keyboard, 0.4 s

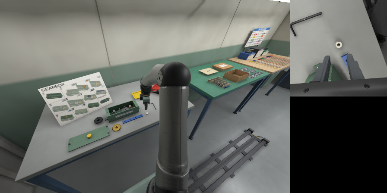R 6 562 584, 0 100 0, 6 0 -100, 33. Base. Camera 651, 0 62 78, 100 0 0

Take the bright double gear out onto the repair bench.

> a89 r12 w8
